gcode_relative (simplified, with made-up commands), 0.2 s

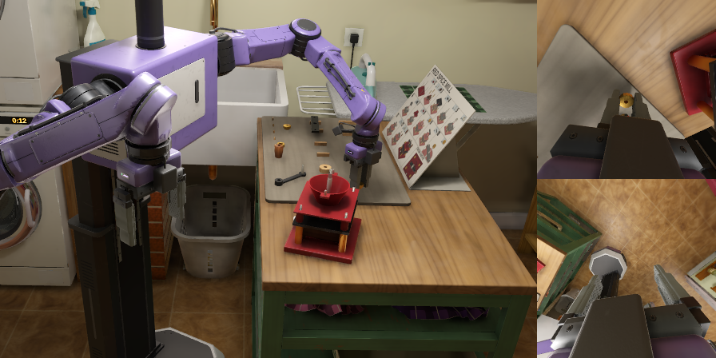R 352 -413 309, 0 0 -100, -21 -98 0, 94. L 479 334 65, 1 0 -100, -44 -90 0, 25. Base. Camera 873 -1079 851, -38 79 -48, 89 45 4

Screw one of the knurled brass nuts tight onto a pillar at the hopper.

T2 G91 G1 X-0.3 Y-0.7 Z33.2 A0.0 B0.0 C0.0 S0.2
